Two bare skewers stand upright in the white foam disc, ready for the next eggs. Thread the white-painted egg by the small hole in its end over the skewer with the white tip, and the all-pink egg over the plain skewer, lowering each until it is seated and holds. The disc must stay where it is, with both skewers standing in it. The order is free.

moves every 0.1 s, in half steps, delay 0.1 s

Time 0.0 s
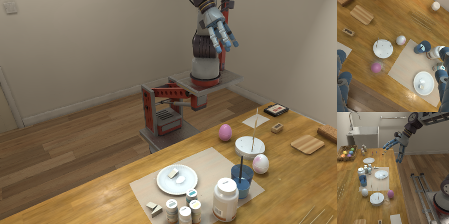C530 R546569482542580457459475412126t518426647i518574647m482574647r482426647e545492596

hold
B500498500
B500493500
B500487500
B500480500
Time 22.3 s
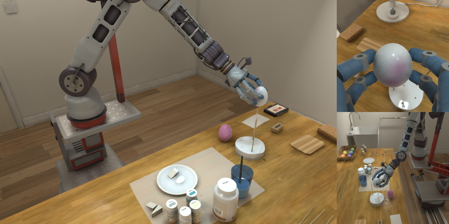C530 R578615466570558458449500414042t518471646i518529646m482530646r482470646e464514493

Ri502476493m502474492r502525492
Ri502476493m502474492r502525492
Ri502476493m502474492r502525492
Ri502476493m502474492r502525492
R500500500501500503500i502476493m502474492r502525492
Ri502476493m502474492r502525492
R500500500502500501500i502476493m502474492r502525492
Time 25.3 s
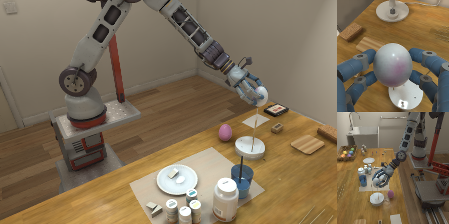C530 R578615466569559459449499414042t518471646i518529646m482530646r482470646e464514493

Ri502476493m502474492r502525492
Ri502477493m502474492r502525492
Ri502477493m502474492r502525492
Ri502476493m502474492r502525492
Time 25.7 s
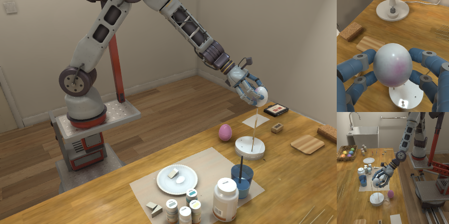C530 R578615466569560459449500414042t518471646i518529646m482530646r482470646e464514493

Ri502476493m502474492r502525492
R500502500i502476493m502474492r502525492
R500504500i502477493m502474492r502525492
R500504500i502477493m502474492r502525492
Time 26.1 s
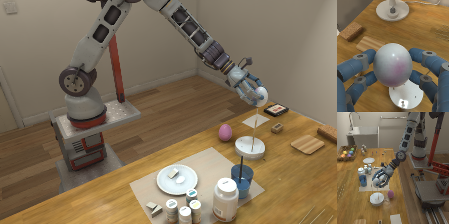C530 R578615466569560459449500414042t518471646i518529646m482530646r482470646e464514493

Ri502476493m502474492r502525492
Ri502476493m502474492r502525492
Rt499516495i502476493m502474492r502525492
R501500498i502476493m502474492r502525492
R504488497i502477493m502474492r502525492
R512474495i502477493m502474492r502525492
R524470488i502477493m502474492r502525492
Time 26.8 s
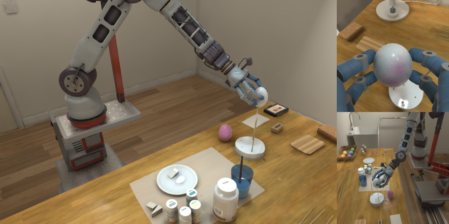C530 R579614466569560459449500414042t518471646i518529646m482530646r482470646e464514493

R536478483i502477493m502475492r502525492
R535488484i502477493m502474492r502525492
R527494487i502476493m502474492r502525492
R515496492i502477493m502474492r502525492
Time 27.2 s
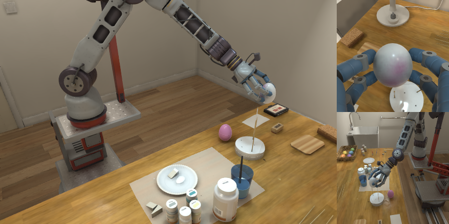C530 R585610463569560459449500414042t518471646i518529646m482530646r482470646e466516492

Ri502477493m502474492r502525492
R500500500i502477493m502474492r502525492
Ri502477493m502474492r502525492
R497500501i502477493m502474492r502525492
R485502508i502477493m502474492r502525492
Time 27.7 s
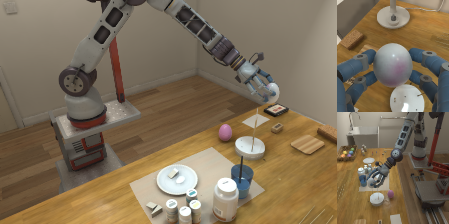C530 R587609462569560459449500414042t518471646i518529646m482530646r482470646e467516491

R472504515i502477493m502474492r502525492
R466508518498500499500i502477493m502474492r502525492
R466514518i502477493m502474492r502525492
R475520514i502477493m502474492r502525492
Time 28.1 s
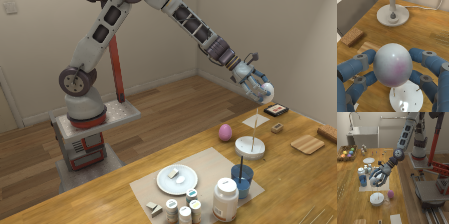C530 R581611465569559459449499414042t518471646i518529646m482530646r482470646e464514493

R486520506i502477493m502474492r502525492
Ri502477493m502474492r502525492
Ri502477493m502474492r502525492
R500502500i502477493m502474492r502525492
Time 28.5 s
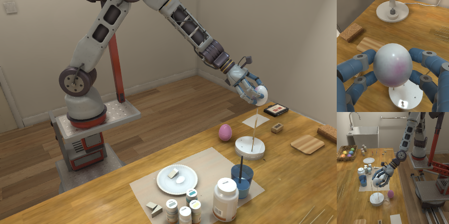C530 R578614466569559458449499414042t518471646i518529646m482530646r482470646e464514494

Ri502477493m502474492r502525492
R500500500i502477493m502474492r502525492
Rt500516495i502477493m502474492r502525492
R500500500i502477493m502474492r502525492
R500502500501500498500i502477493m502474492r502525492
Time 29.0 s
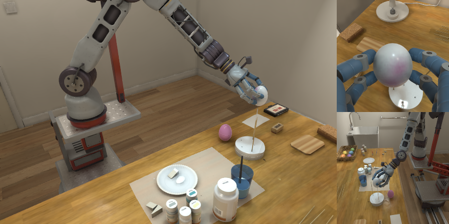C530 R578614466569559458449499414042t518471646i518529646m482530646r482470646e464514494

Ri502476493m502474492r502525492
Ri502476493m502474492r502525492
Ri502476493m502474492r502525492
Ri502477493m502474492r502525492
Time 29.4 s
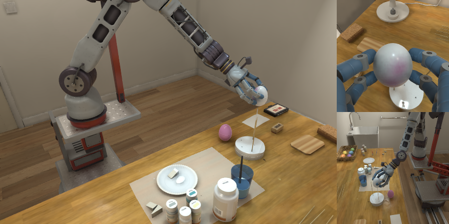C530 R578614466570559459449500414042t518471646i518529646m482530646r482470646e464514493

Ri502477493m502474492r502525492
R500502500497500501500i502476493m502474492r502525492
Ri502476493m502474492r502525492
Ri502476493m502474492r502525492
Ri502477493m502474492r502525492
Ri502477493m502474492r502525492
Ri502476493m502474492r502525492
R500502500i502476493m502474492r502525492
R500506500i502476493m502474492r502525492
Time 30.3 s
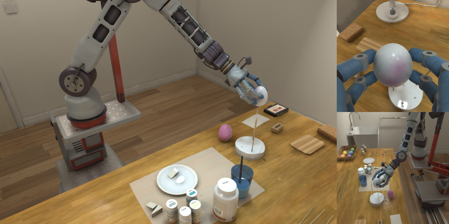C530 R578614466569558458449499414042t518471646i518529646m482530646r482470646e464514494

R500508500i502477493m502474492r502525492
R500506500i502477493m502474492r502525492
Ri502476493m502474492r502525492
Ri502476493m502474492r502525492
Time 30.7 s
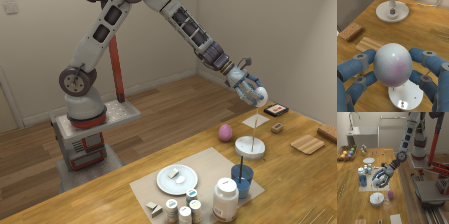C530 R578615466570558458449499414042t519471646i518529646m482530646r482470646e465515494

Ri502476493m502474492r502525492
Ri502476493m502474492r502525492
R500498500i502476493m502474492r502525492
R500492500i502476493m502474492r502525492
Ri502477493m502474492r502525492
R500498500i502477493m502474492r502525492
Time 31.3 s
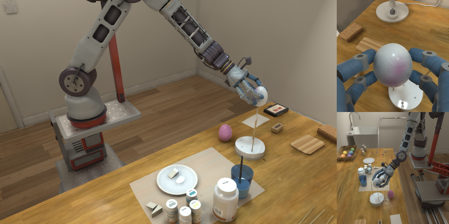C530 R578614466569558458449499414042t519471646i518529646m482530646r482470646e464514494

R500502500503500499500i502476493m502474492r502525492
Ri502476493m502474492r502525492
Ri502476493m502474492r502525492
Ri502477493m502474492r502525492
Ri502477493m502474492r502525492
R500500500497500501500i502476493m502474492r502525492
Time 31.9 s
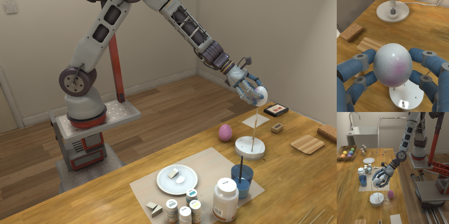C530 R578614467570559459449500414042t519471646i518529646m482530646r482470646e464514493

R500502500i502476493m502474492r502525492
R500502500i502476493m502474492r502525492
Ri502477493m502474492r502525492
Ri502477493m502474492r502525492
Ri502477493m502474492r502525492
Ri502476493m502474492r502525492
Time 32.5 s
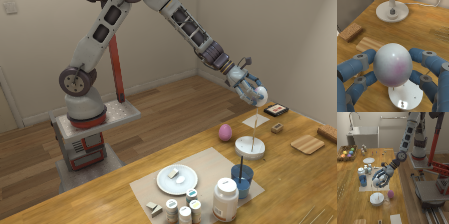C530 R578615466569558458449499414042t519471646i518529646m482530646r482470646e464514494

R500496500i502476493m502474492r502525492
R500494500i502477493m502474492r502525492
Ri502477493m502474492r502525492
R500500500503500499500i502477493m502474492r502525492
R500502500i502476493m502474492r502525492
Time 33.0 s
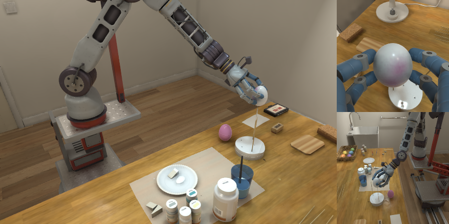C530 R578614466570558458449499414042t519471646i518529646m482530646r482470646e464514494

Ri502476493m502474492r502525492
Ri502477493m502474492r502525492
Ri502477493m502474492r502525492
Ri502477493m502474492r502525492
R500504500i502476493m502474492r502525492
R500508500i502476493m502474492r502525492
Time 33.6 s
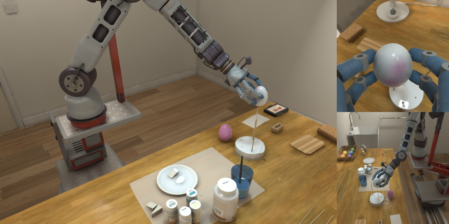C530 R578614466570559459449500414042t519471646i518529646m482530646r482470646e464514493

R500508500i502477493m502474492r502525492
Ri502477493m502474492r502525492
Ri502476493m502474492r502525492
Ri502476493m502474492r502525492
Ri502476493m502474492r502525492
R500496500i502476493m502474492r502525492
